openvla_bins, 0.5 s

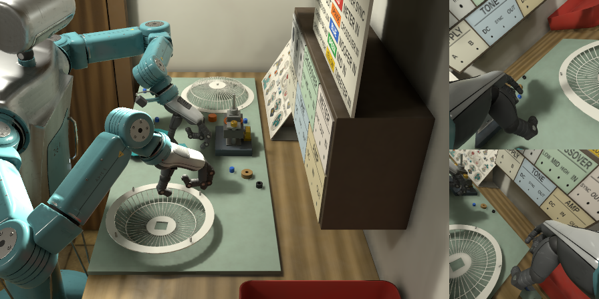R -81 85 1097, -3 77 64, 96 -15 24, 40, tips 14 9 116, 15 84 116, 6 44 74. L -95 -8 1403, -2 91 42, -99 -8 12, 39, tips 15 -10 115, 15 -84 116, 6 -44 74. Base. Camera 1671, 1 -84 -54

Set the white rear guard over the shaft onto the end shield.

81 197 140 142 164 155 106 128 128 128 128 128 128 128 128 128 85 162 95 116 104 114 103 128 128 128 128 128 128 128 128 128 128 128 128
